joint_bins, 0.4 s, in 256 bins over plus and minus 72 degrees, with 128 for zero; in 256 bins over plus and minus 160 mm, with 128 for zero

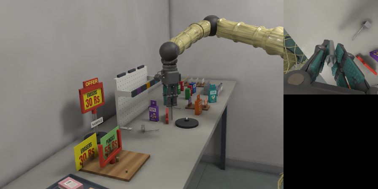R joints 108 47 70 118 98 78 -141, 643 -153 177, 1 1 -100, 49 -87 -1, 17. Torso joints 692. Base. Camera 547 1018 539, 18 -95 -26, -98 -18 -6

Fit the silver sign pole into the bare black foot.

132 150 125 139 125 133 106 0 128 128 128 128
